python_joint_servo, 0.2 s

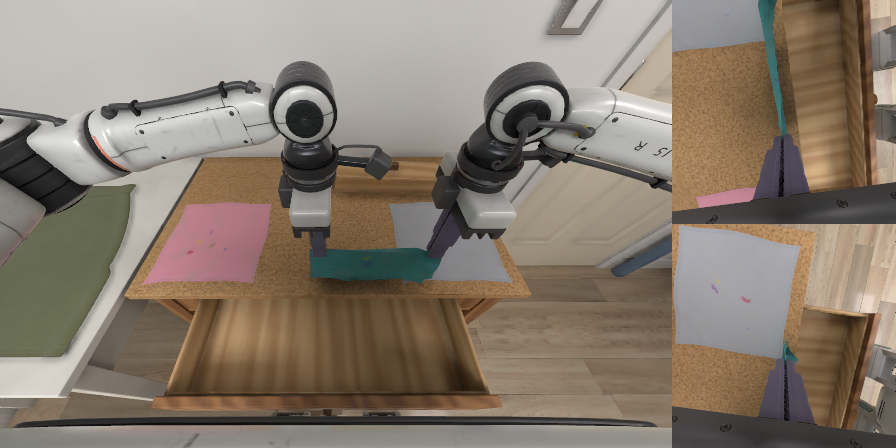R joints 89 48 -82 118 -87 96 -20, 391 -184 936, 0 0 -100, -100 0 0, 2. L joints 87 19 -80 105 89 -99 -4, 394 30 935, 0 0 -100, -100 -1 0, 2. Torso joints 335. Base. Head 0 50. Camera 147 0 1300, 64 0 -77, 0 -100 0
right.servo_j([1.553, 0.841, -1.431, 2.068, -1.521, 1.683, -0.346])
right.gripper.move(0.002)
left.servo_j([1.519, 0.337, -1.405, 1.829, 1.562, -1.724, -0.078])
left.gripper.move(0.002)
torso.move(0.335)
base.move(0.000, 0.000, 0.000)
head.move(-0.001, 0.874)

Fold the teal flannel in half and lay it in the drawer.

right.servo_j([1.547, 0.902, -1.425, 2.127, -1.515, 1.686, -0.347])
right.gripper.move(0.001)
left.servo_j([1.518, 0.299, -1.406, 1.851, 1.565, -1.726, -0.019])
left.gripper.move(0.000)
head.move(0.002, 0.873)
